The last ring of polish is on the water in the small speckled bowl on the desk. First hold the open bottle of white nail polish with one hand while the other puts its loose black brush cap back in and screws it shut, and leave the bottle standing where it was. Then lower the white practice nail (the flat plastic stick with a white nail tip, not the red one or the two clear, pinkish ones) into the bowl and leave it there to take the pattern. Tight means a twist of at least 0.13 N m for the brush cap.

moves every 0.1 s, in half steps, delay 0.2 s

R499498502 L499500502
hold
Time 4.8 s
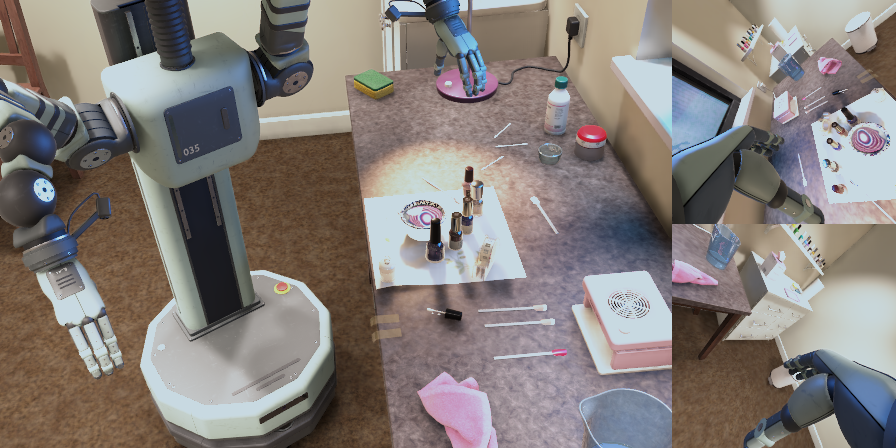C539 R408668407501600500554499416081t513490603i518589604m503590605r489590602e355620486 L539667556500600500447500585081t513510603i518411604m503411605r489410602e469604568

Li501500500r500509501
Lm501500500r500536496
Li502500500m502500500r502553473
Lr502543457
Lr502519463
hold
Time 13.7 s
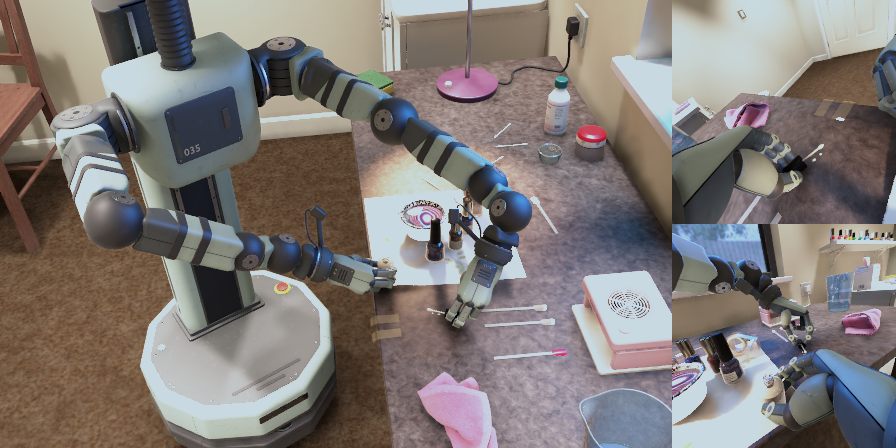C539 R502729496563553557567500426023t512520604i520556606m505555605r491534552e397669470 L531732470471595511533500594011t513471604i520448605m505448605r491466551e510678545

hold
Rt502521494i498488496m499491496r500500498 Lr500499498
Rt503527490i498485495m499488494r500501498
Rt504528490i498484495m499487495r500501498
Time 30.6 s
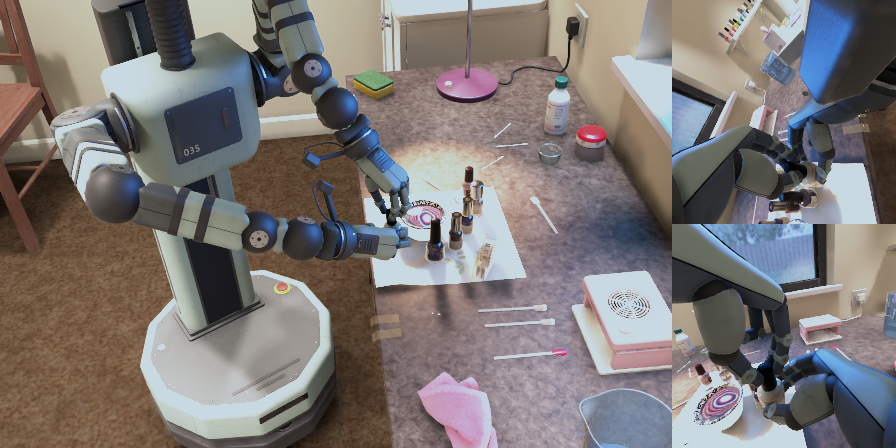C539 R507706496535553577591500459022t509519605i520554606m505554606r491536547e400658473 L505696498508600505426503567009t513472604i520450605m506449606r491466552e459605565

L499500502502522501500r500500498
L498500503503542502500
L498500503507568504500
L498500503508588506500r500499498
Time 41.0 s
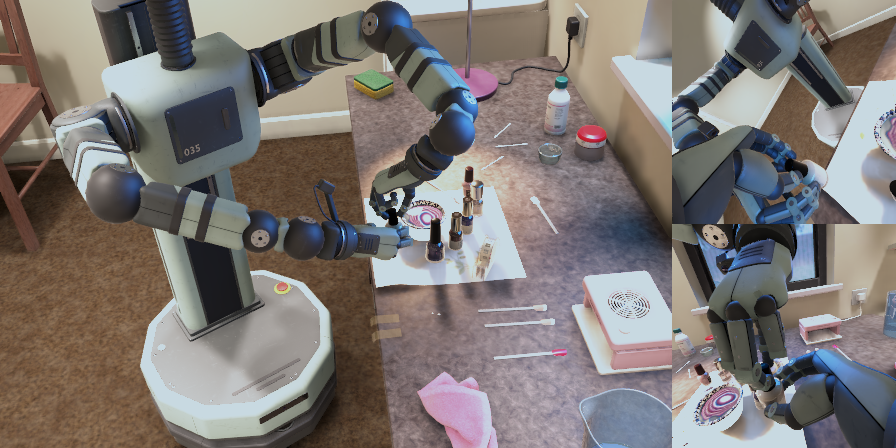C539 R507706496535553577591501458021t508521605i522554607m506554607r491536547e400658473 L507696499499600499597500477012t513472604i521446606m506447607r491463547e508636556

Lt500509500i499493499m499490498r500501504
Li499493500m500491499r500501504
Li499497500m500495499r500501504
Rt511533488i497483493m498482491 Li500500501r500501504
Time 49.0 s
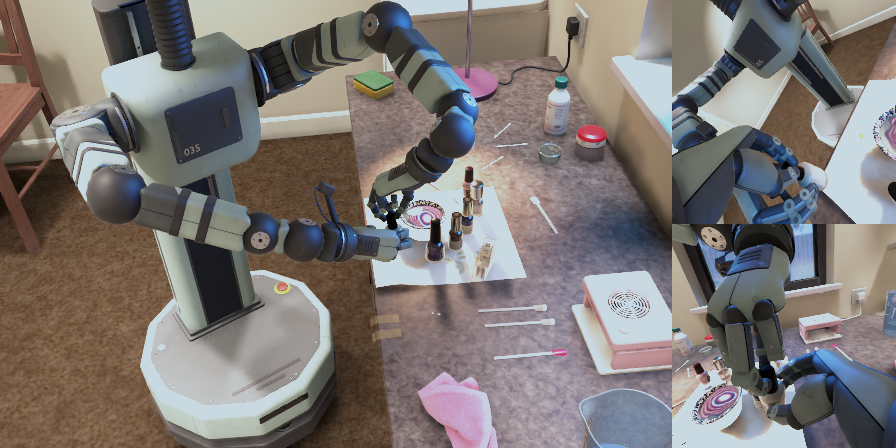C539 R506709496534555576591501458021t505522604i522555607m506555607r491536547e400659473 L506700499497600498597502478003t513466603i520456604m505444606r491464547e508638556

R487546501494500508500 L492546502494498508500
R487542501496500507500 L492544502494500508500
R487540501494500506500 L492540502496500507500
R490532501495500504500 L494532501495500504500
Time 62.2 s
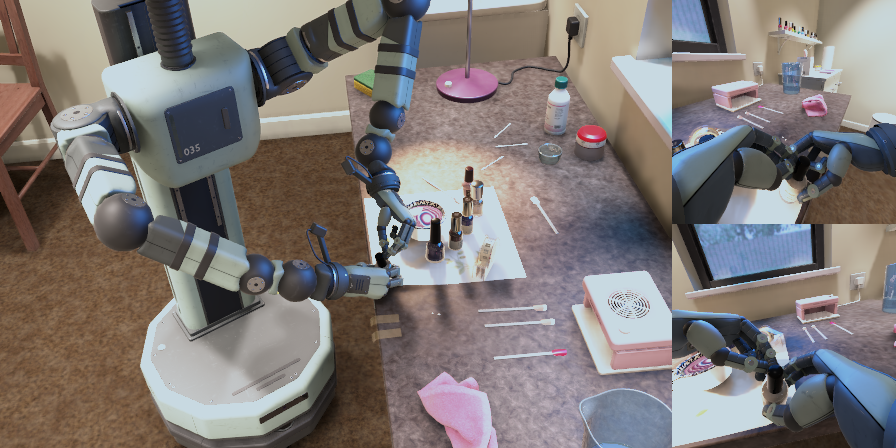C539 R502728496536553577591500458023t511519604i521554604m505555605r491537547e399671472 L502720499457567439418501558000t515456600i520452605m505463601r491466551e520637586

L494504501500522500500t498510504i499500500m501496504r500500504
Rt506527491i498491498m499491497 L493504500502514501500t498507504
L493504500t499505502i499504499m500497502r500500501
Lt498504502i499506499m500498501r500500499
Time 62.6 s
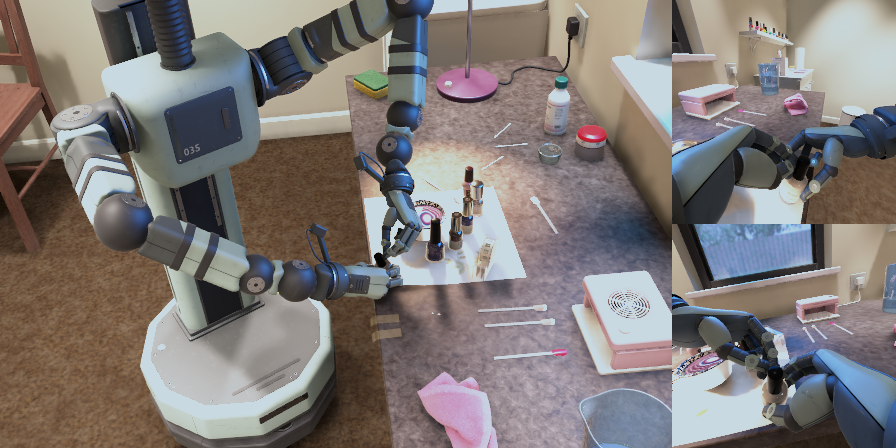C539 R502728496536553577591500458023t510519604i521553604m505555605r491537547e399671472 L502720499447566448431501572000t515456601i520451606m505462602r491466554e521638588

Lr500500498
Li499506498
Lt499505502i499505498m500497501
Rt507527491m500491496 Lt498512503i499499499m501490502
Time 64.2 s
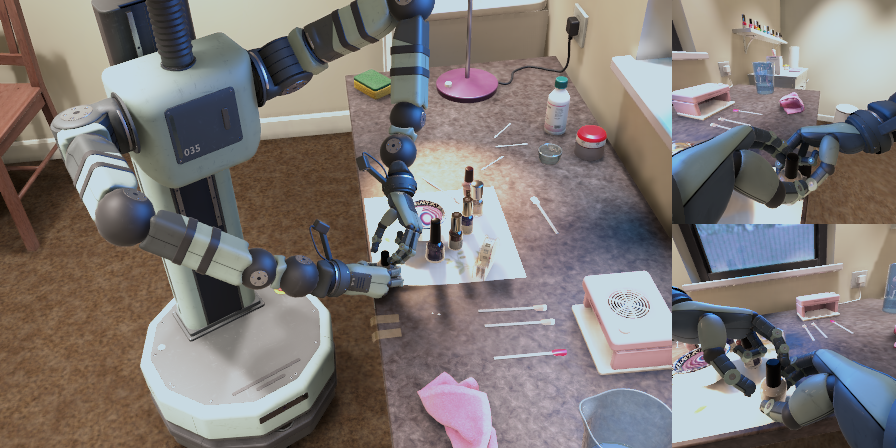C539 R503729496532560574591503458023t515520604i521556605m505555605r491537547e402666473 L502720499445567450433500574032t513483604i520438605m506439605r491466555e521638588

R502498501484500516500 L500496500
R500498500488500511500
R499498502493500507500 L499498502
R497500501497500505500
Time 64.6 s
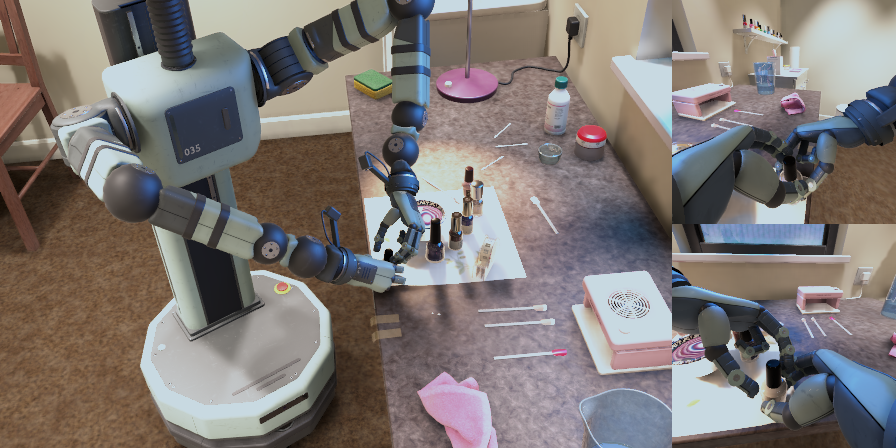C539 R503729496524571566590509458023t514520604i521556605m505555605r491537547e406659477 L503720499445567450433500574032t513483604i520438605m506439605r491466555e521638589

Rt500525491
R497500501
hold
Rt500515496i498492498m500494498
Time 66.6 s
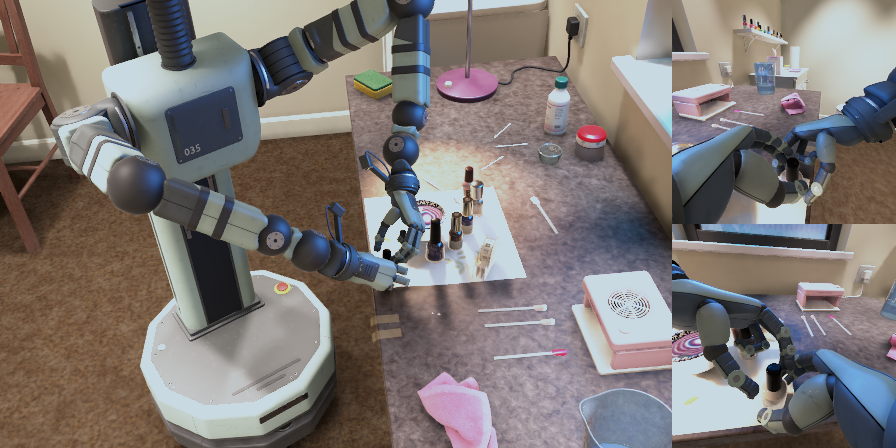C539 R503729496524572565590510457042t513512604i520566605m505566605r492534555e405660476 L503720499445567450433500574032t513483604i520438605m506439605r491466555e521638589

R494498501523506480500
R494500501523506480500
R494500501521508480500
R494500501520506482500
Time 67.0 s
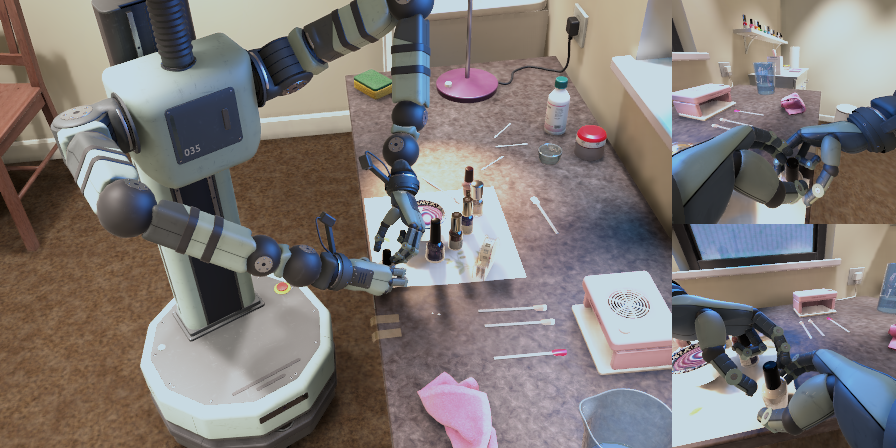C539 R503729496537555575589504454041t513512604i520566605m506566605r492534555e400670472 L503720499445567450433500574032t513483604i520438605m506439605r491466555e521638589

R496500499513504487500
R496500499507502493500
hold
R497498501501500498500
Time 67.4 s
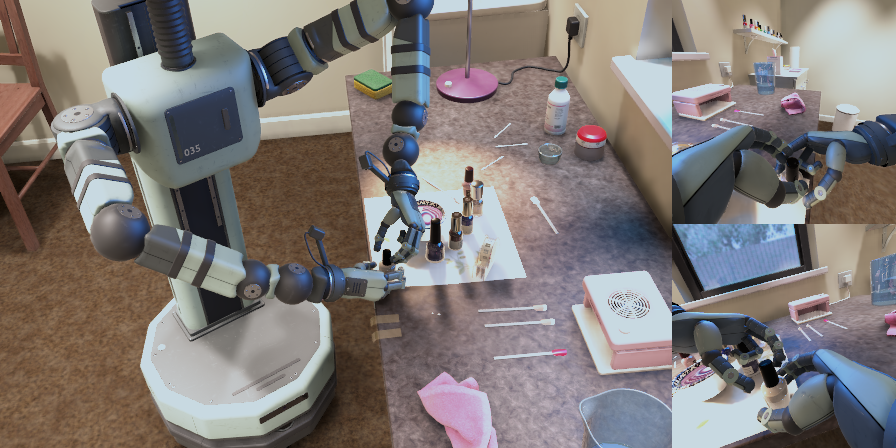C539 R503728496544543579587500451041t513512604i520566605m506566605r492534555e397676470 L503720499445567450433500574032t513483604i520438605m506439605r491466555e521638589

hold
hold
L496498502500496500500t500498500i500501500m500502500
R498498499t500502500i500498500m500499500 L496500502500488500500t500497500i500500501m500501500
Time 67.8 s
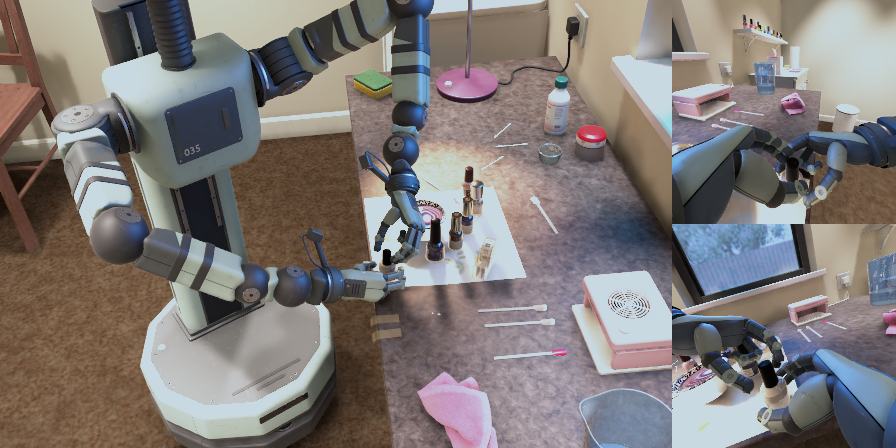C539 R503728496545542579587500451041t513512604i520566605m506566605r492534555e396677470 L503720499445567450433500574032t513483604i520438605m506439605r491466555e521638589

Rt500505500i500495500m500495500 L494500501501478498500t501489498i499504500m500505499r500500499
Ri500495500 L494500501501472498500t500499500i500502500m500501500r500501500
Rt500504500i500495500m500495500 L492498502500468500500
Rt500504500i500495500m500495500 L492500502500466500500r500500501
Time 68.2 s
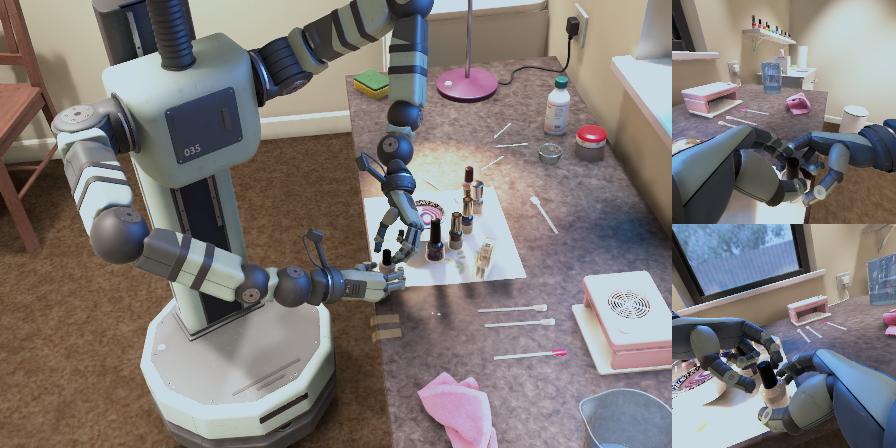C539 R503728496545542579587500451036t513515604i520563605m506564605r492534555e397677470 L503720499452567444424500565023t513477604i520440605m506442605r491466555e520637587

Ri500495500m500495500 L493500503500464500500m500499500
Rt500503500i500495500m500495500 L493500503500464500500
Rt499500500i500499500m499500500 L493500503501468498500
Rt500510498i499496499m499497499r500500499 L494500501501468498500e433464406
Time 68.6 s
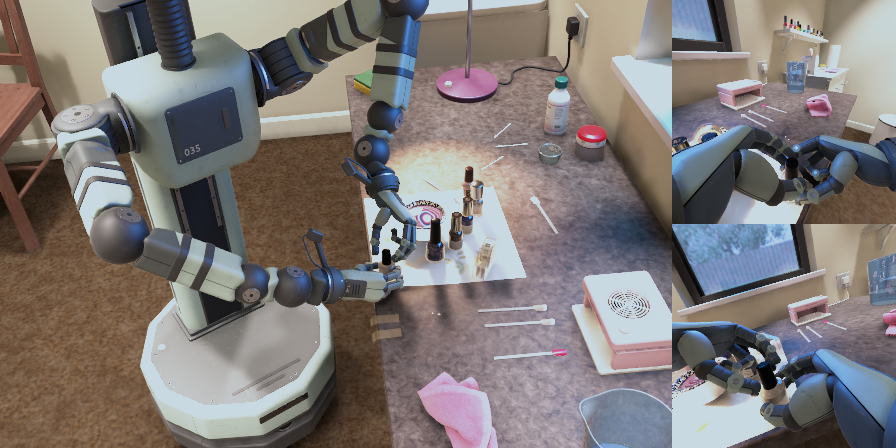C539 R503728496544542579587500451028t513518604i520558606m506558605r492534555e397677470 L503720499467567433410499543027t513481604i520441605m506441605r491466556e515632576

Rt501520495i499492497m499493497r500500498 L494500501500468500500
Rt502526492i498488496m500489496r500500497 L494498501500470500500
Rt502524492i499487496m500489496 L496496499500470500500
Rt502524492i498486496m500488496r500500498 L497496501500466500500
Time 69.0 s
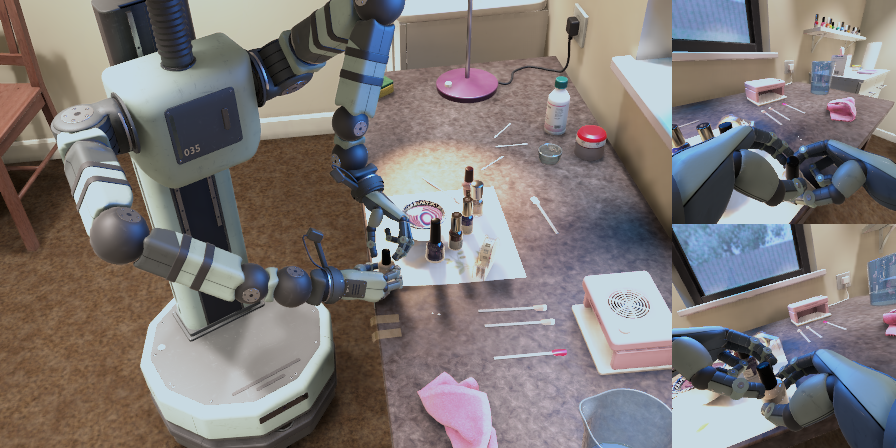C539 R503728496544542579587500451024t513520604i520557605m505557605r492534554e397677470 L502721499484567428402500522027t513481604i520440605m506441605r491466556e497625555

Rr500500498 L497496501498464499500
Ri498486496r500500498 L497496501498464499500
L497498501498466499500
R499500502r500500498 L498500503498476499500e474512478
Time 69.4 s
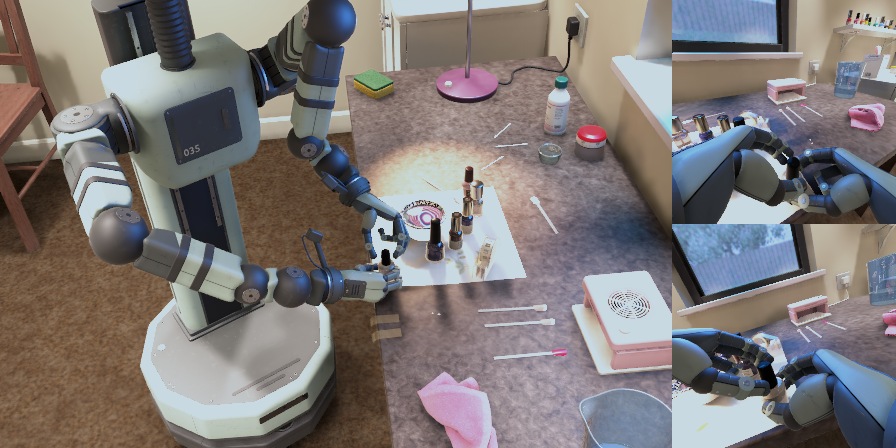C539 R502728496545542579587500451023t513520604i520557605m505556605r492534551e397677470 L502720498501567426400500498027t513481604i520440605m506441605r491466556e477627540

L498498503499486502500
L501498503499492502500
Rr500501499
L499500502
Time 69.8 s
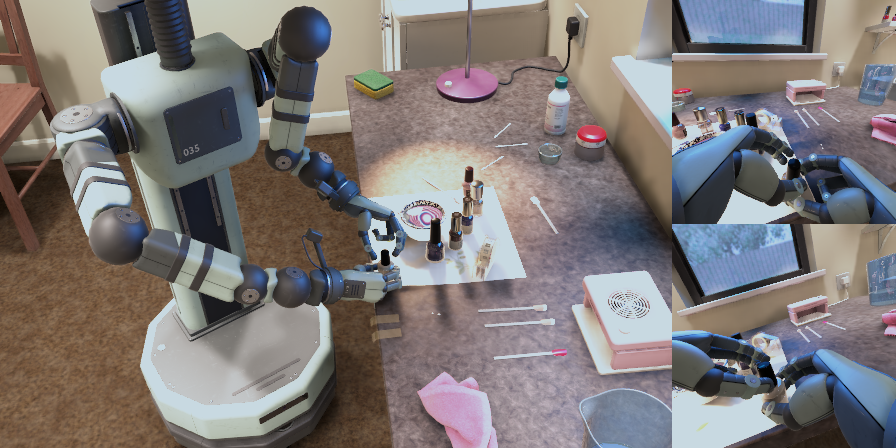C539 R502728495545542579587500451023t513520604i520557605m505556605r492534549e397677470 L502720499513567427402500482027t513481604i520440605m506441605r491466556e473628537

hold
hold
Rr500501499 L497502501t500499500
L497504501t500497500i500503500m500504500
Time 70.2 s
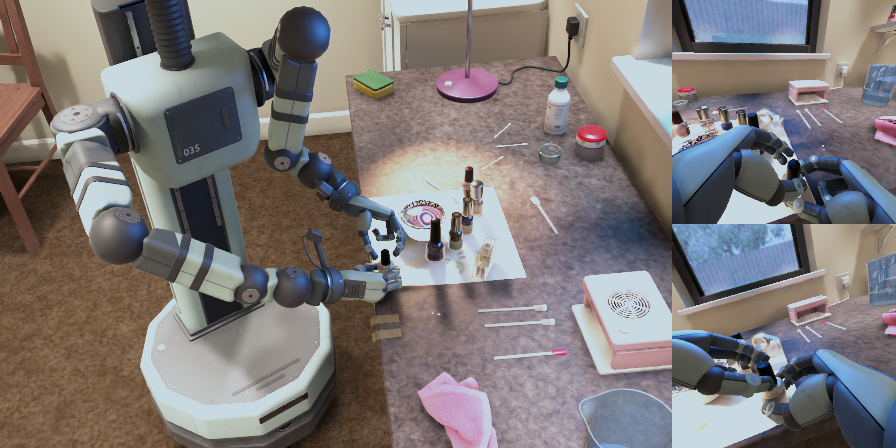C539 R502728496545542579587500451023t513520604i520557605m505556605r492535548e397677470 L502720499513567427402500482027t513481604i520440605m506441605r491466556e473628537

L497502501t500495500i500504500
Li500504500m500504500
Lt500496500i500504500m500505500
Lt500496500i500504500
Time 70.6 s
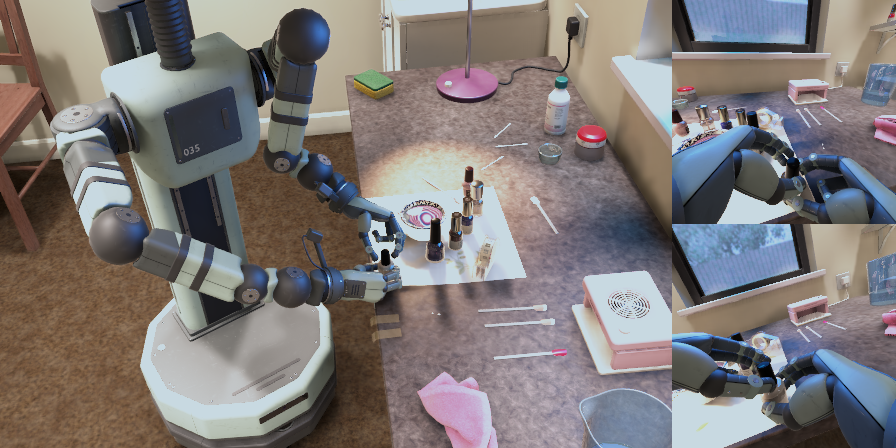C539 R502728495545542579587500451023t513520604i520557605m505556605r492536547e397677470 L501721498513567427402500482021t513477604i520443605m506444605r491466556e472629537

Lt500496500i500504500m500505500
Lt500496500i500504500m499500500
Lt500501500i500505500m500499500
Lt501486495i499506498m499507497r500500499
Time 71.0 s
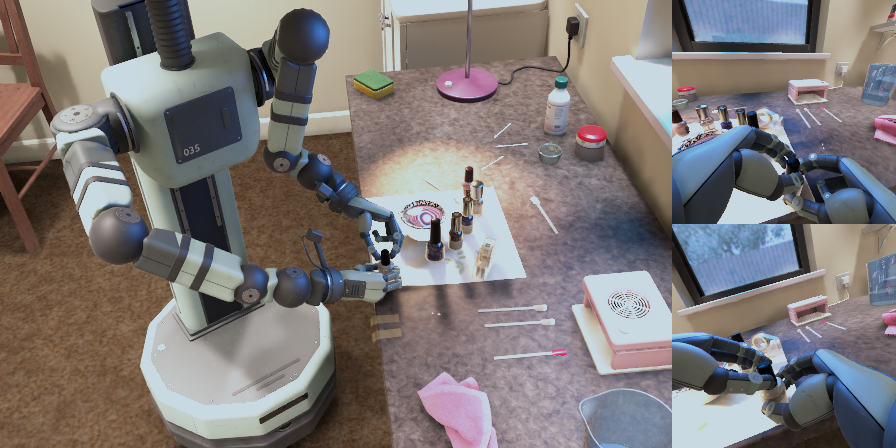C539 R502728495545542579587500451023t513520604i520557605m505556605r492536547e397677470 L501721498513567427402500482013t513474605i520448605m506448606r491466556e472629537

Lt503473488i498512495m499514494r500500497
Lt503472487i497512494m499514494
Li497513495r500500498
Lr500500498
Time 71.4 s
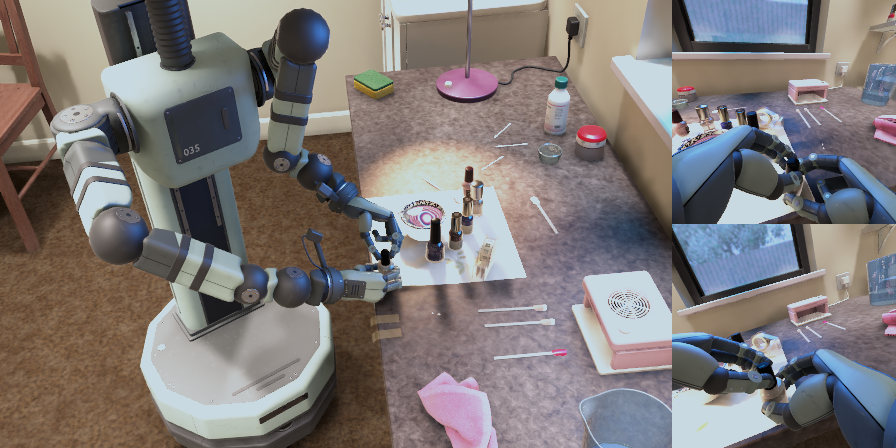C539 R502728495545542579587500451023t513520604i520557605m505556605r492536547e397677470 L502721498513567427402500482010t513471604i520449605m504448605r491466554e472629537

Lt504475489r500500498
Lt504473488i498515494m500515493r500500498
L499500502500502500500r500500498
L499500502500510500500t504472486i498516493m501516492r500500498
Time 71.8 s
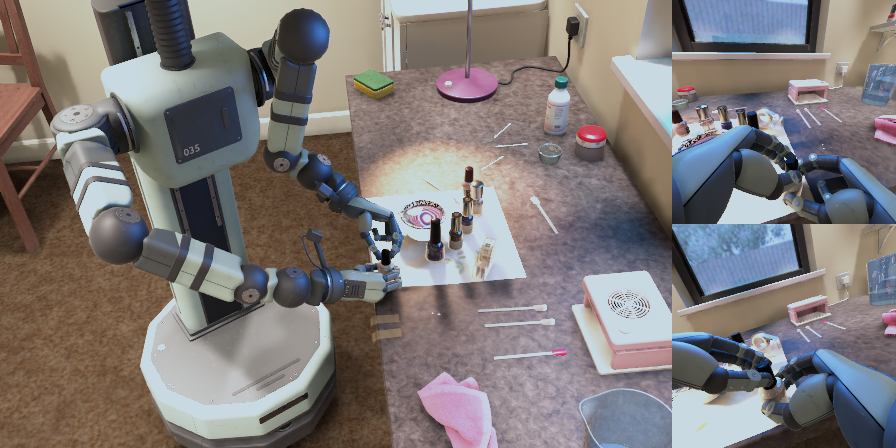C539 R502729496545542579587500451023t513520604i520557605m505556605r492536547e397677470 L502721498514567427402500482010t512471604i519449605m504448605r491466551e472629537

L502500501500520500500t505469483i498518492m501518491r500499498
L504500501500528500500t504470484i498517492m500517491r500499498
L505500503502534501500t502475488i499514494m498513494r500499498
L503500502501536503500t501474488i500513495
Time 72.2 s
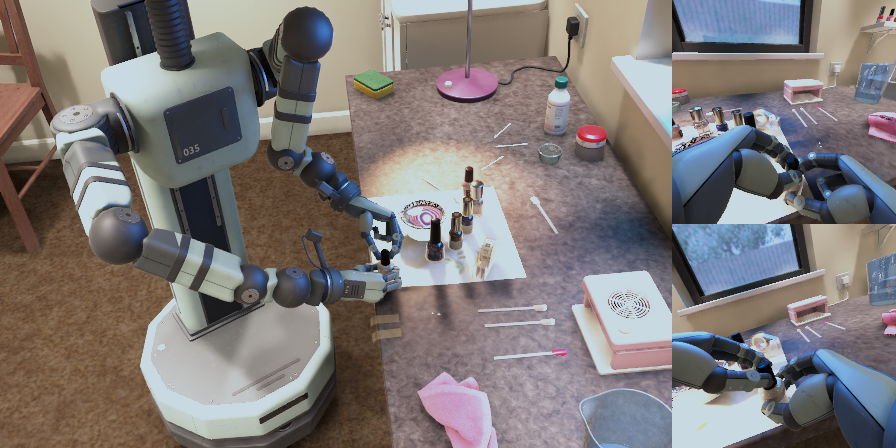C539 R502728495545542579587500451023t513520604i520557605m505556605r492536547e397677470 L502721498506567426400500492010t514471604i518449605m507449605r491465549e478628540

L503502502499536502500t501472487r500499499e601490583
L501502503500532500500t501469484i498514494m498513494
Rt501525491m500491497r500501499 L499502502500530500500t501465481i497515493m498514493e587506590
L498500499500530500500t501463478i497517492m498516492
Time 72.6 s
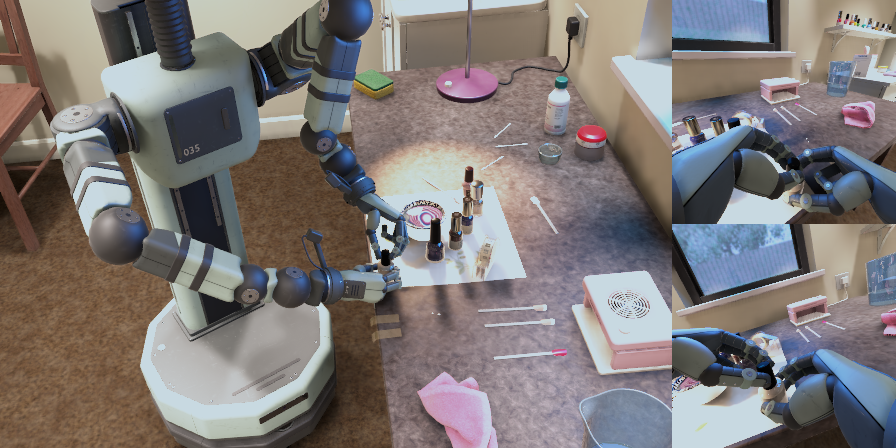C539 R503729495545543579587500451023t514520605i520556605m505555604r492536547e396677470 L503721498487567427402499517010t516473604i520450605m506450604r491464547e498625556

L498500499500528500500
L497500498500524500500i500518492
L496502499502516501500m500515493
hold
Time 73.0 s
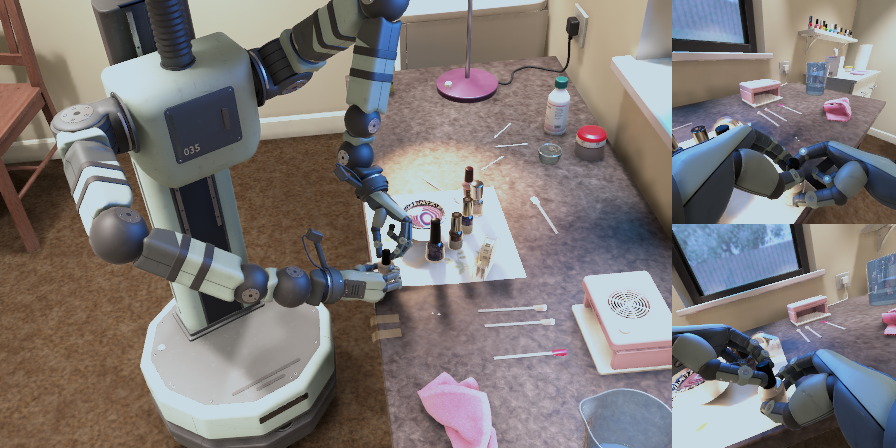C539 R503729496545543579587500451023t515520605i520556605m505555604r492537546e396677470 L503720498474566430406501535009t515472604i515450604m504451604r491464547e512629572

L494500498t500463478i497516493
Rt499526491i499488497
L496498499500504500500
L497498498500516500500
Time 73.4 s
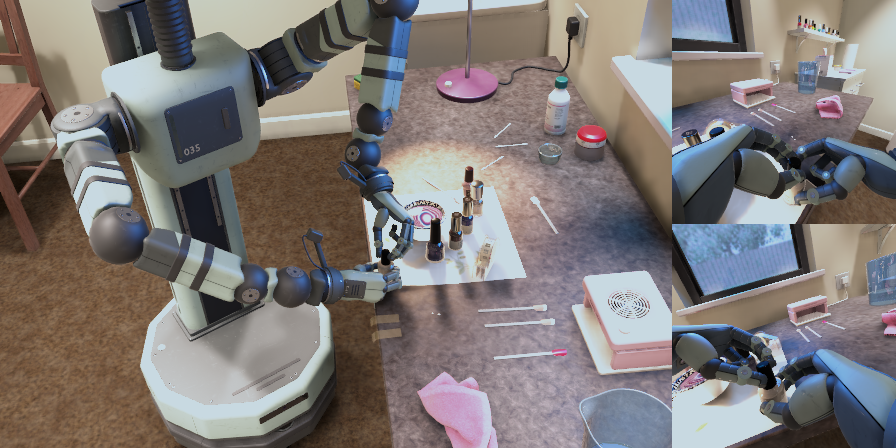C539 R502729495545543579587500450023t514519605i520556605m505555604r492537546e396677470 L503721499471567432408500539010t516473605i522451604m508450604r491464547e513630573

L498498496500526500500i495514494
L499498497499528502500
L498498499497526501500
L497498498498516499500
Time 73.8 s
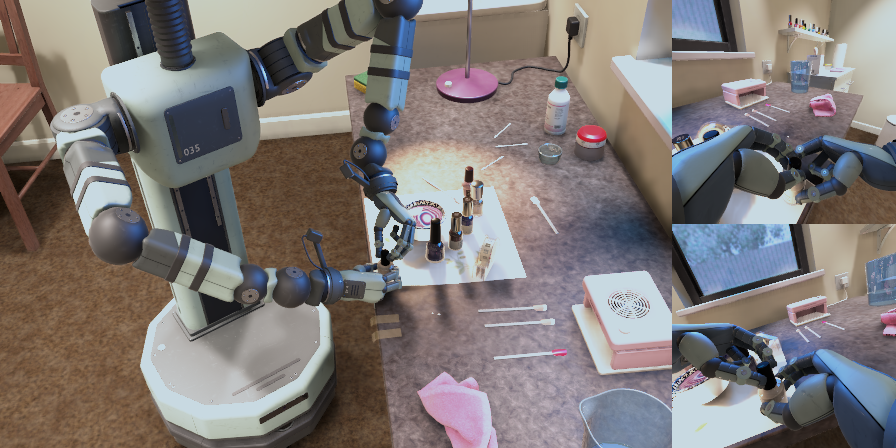C539 R502729495545543578587500450023t514519605i520556605m505555604r492537546e396677470 L503721498463567436414500550010t516473605i522450604m508450604r491464547e517633580

L496498499500506500500
hold
hold
Lt498473488i497510496m497510496
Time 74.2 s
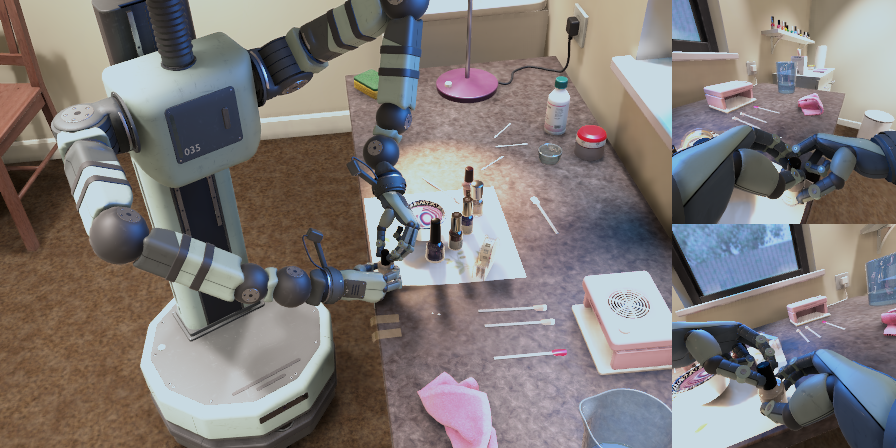C539 R502728495545542579587500450023t514519605i520556605m505555604r492537546e396677470 L503721498457567439418500558010t516473605i521450604m508450604r491464547e518634582

Lt499493498i499502499m499503499
Lt500501500i501500500m501500500
Li501499500m502499500
Lt500500499m501498500
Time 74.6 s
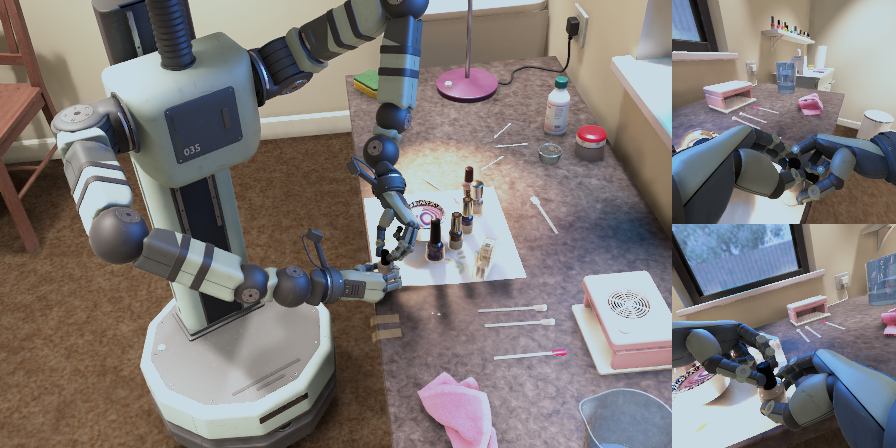C539 R502728496545542579587500451023t513520605i520556605m506555604r492537546e396677470 L503721498457567439418500558012t517475605i521450604m507450604r491464547e518634582

Li500499500m500498500
Lt499503500i500496500m501495501
Lt498507499i500491500m500490501r500501503
Lt497508500i499491500m499488501r500502505
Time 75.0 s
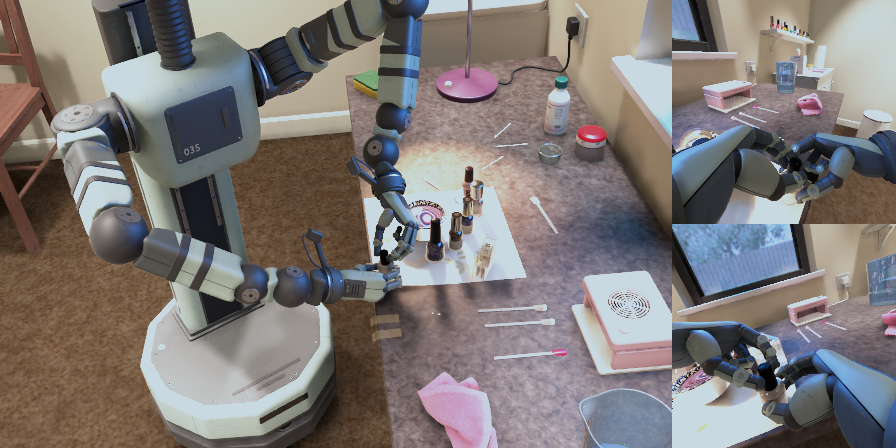C539 R503728496545542579587500451023t512520604i521556605m506556605r492537546e397677470 L503721498457567439419500558016t517476604i521447605m508448604r491464547e518634582

Lt497504500m498494501r500502506
Li499499501m498499501r500501505
hold
Rt501517495i498492497m500494498 Lr500500502
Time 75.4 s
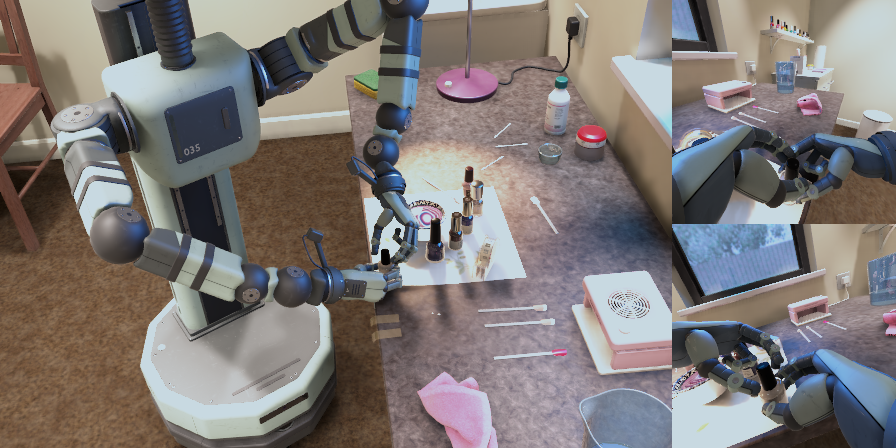C539 R503728496544542579587500451023t512520604i521556606m506556605r492537546e397677470 L503721498457567439419500558032t514483604i521439605m507438605r491466553e518634582

Rt500504499i500498499m500499499
Rt500499500i500501500m500501500
hold
Rt499500500
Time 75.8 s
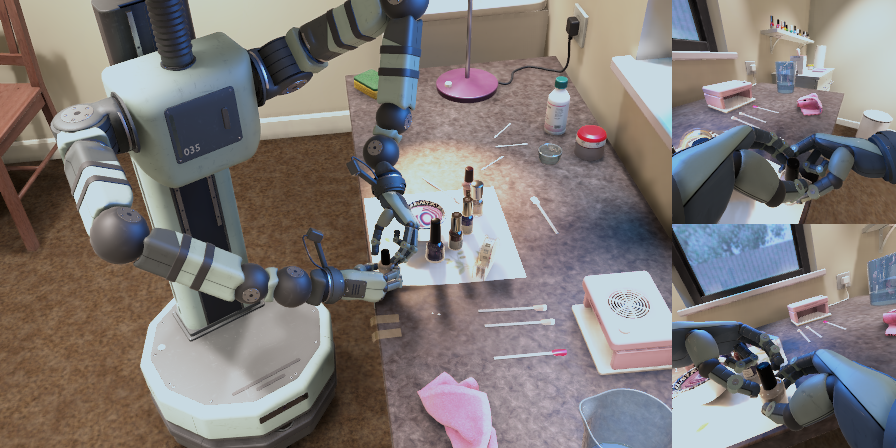C539 R503728496544542579587500451025t512519604i521557605m506557605r492537546e397677470 L503721498457567439419500558030t513482604i520440606m506439605r491466555e518634582

Rt499500500i500501500m500501500 Lt499500500
Rt500497500i500504500m500504500
Rt500494500i500508500m500508500r500499503
Rt500492500i499509500m500510500r500497505
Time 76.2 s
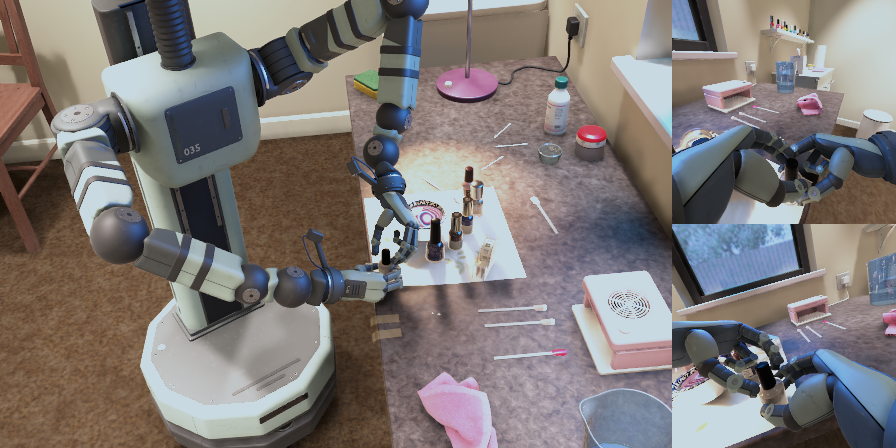C539 R503729496544543579587500451028t512517605i521559606m506558605r492537546e397677470 L503721498457567439419500558030t513482604i520440606m506439605r491466555e518634582

Ri499507500r500498506
Rr500499505
Rr500500504
Rm499501500
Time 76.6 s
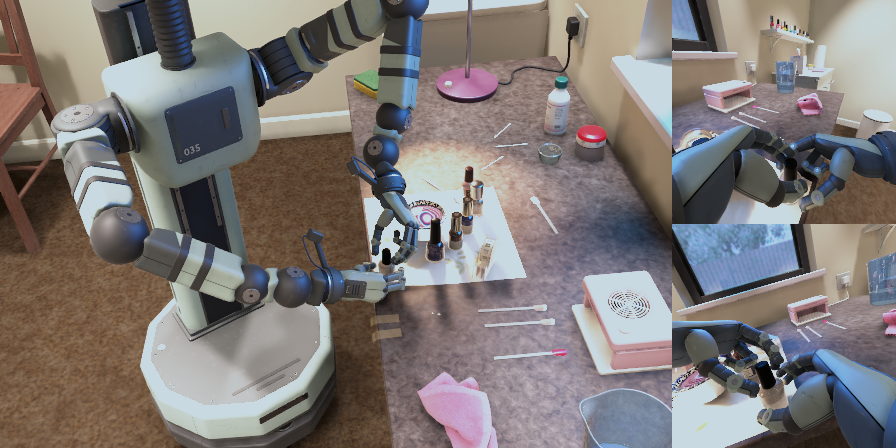C539 R503729496544542579587500451045t512510605i520568606m506568605r492534552e397677470 L503721498457567439419500558030t512482604i520440606m506439605r491466555e518634582

R497496498 L499494502
R494492494r500500501 L501486503
R491486489 L501478506
R488480485 L502468508
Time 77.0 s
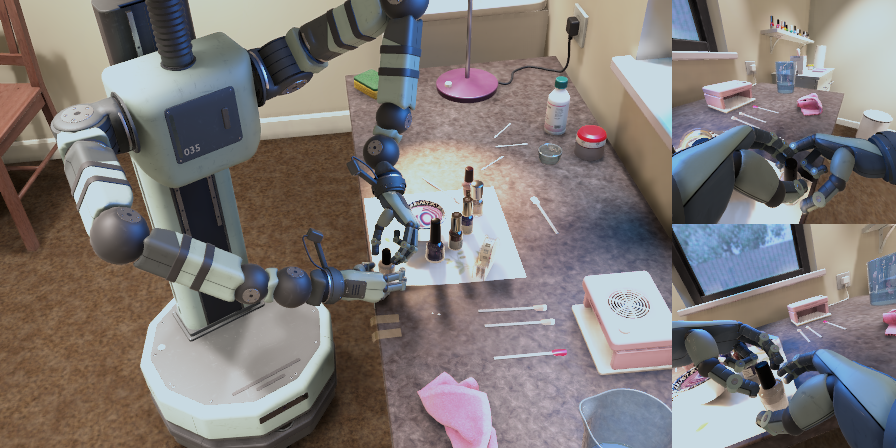C539 R502728495544542579587500451047t512509605i520569606m505569605r492534555e396676470 L503720498457567439419500558030t512482604i520440606m506439605r491466555e518633582

R485472480 L508458513503498499500
R481462475 L515452517506494499500
R479452471 L521446519508492498500
R476450467 L526442522509490497500
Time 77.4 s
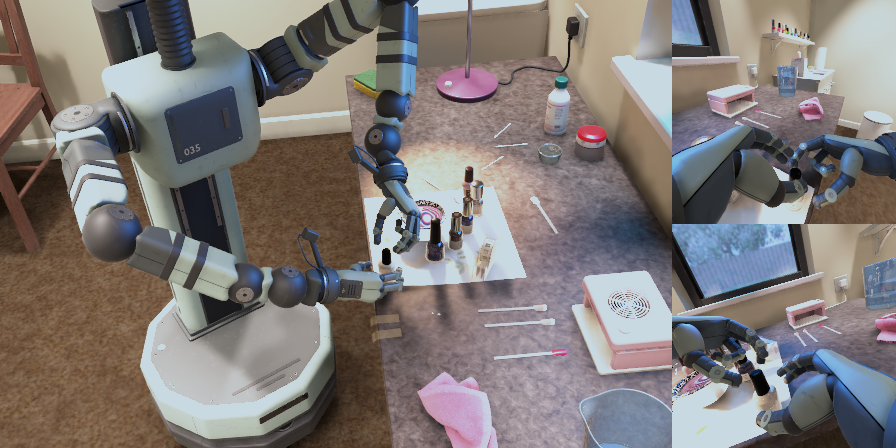C539 R500722490545542579587500451047t512509605i520569606m505569605r492534556e392672469 L505711501458568440417499556030t512482604i520440606m506439605r491466555e513625588

R470454463 L528438526512488496500
R461462464 L528440526511488498500
R457472464 L528448523511490498500
R459480468 L522460517509492497500e442460497
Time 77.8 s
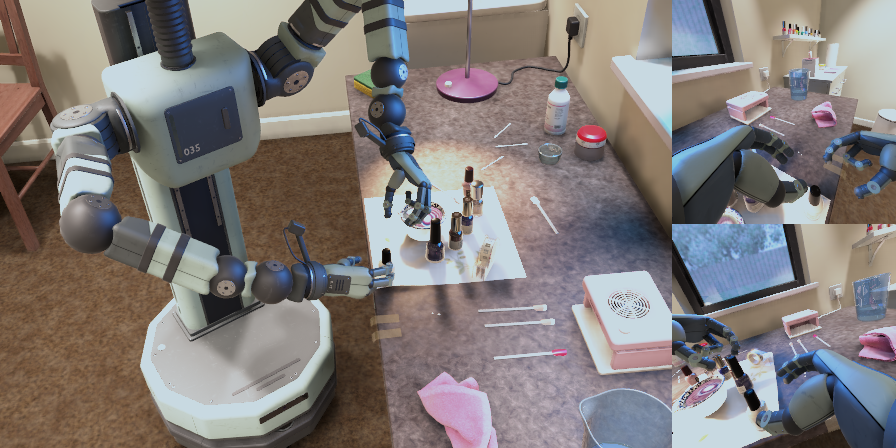C539 R494713484545542579587500451047t512509605i520569606m505569605r492534556e385665466 L511700506464573442414497550030t512482604i520440606m506439605r491466555e501614596

R470488477 L515474513507494497500e420452451
R480494484 L507480507e415458429
L501488503e449478451
L499496502500500500500e485496483
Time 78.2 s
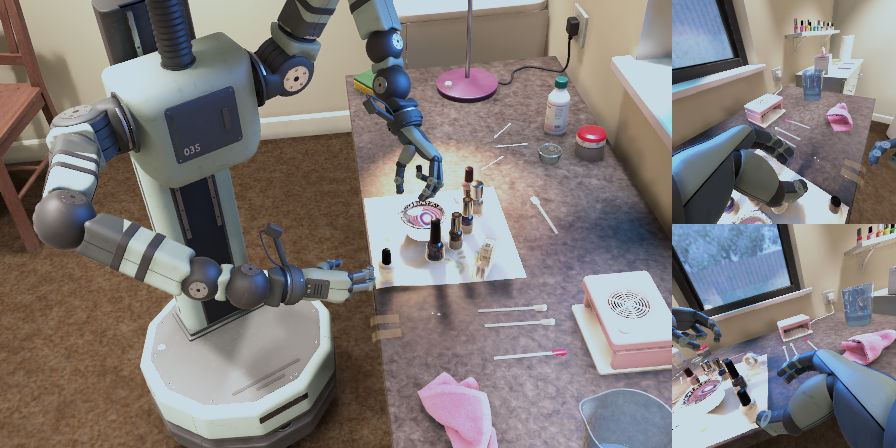C539 R487710478545542579587500451047t512509605i520569606m505569605r492534556e379663465 L516693509468577445411495545030t512482604i520440606m506439605r491466555e485604590

Le501500496
hold
hold
hold
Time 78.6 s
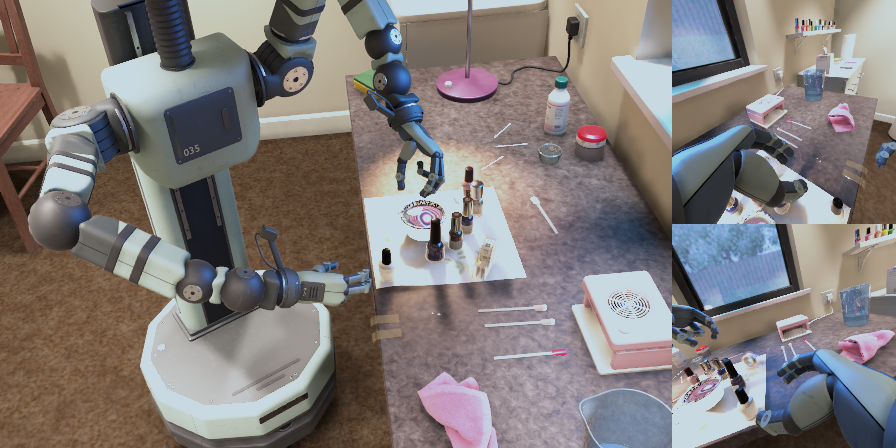C539 R486710477544542579587500451047t512509605i520569606m505569605r492534556e379663465 L516692509468577445411495545030t512482604i520440606m506439605r491466555e483604588

hold
L497498501
hold
hold
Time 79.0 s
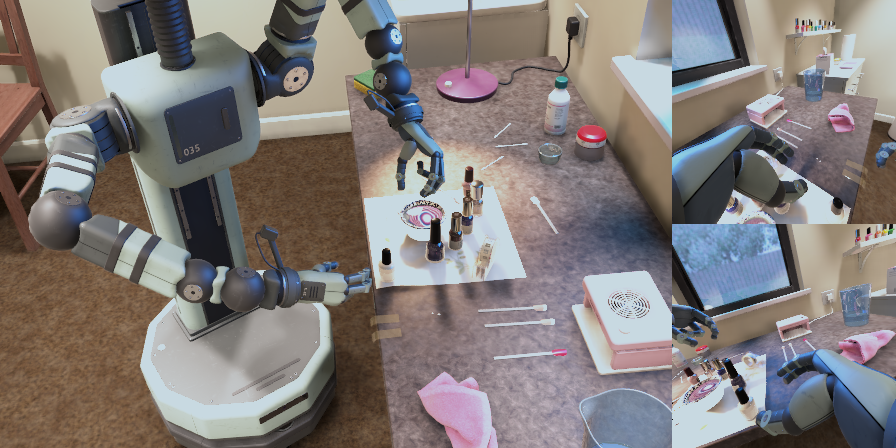C539 R486710477544542579587500451047t512509605i520569606m505569605r492534556e379663465 L516692509468577445411495545030t512482604i520440606m506439605r491466555e483604588

hold
Lt500501500i499497500m500502499
Lt500508501i498489501m499511492
Lt500518501i496479501m499521479
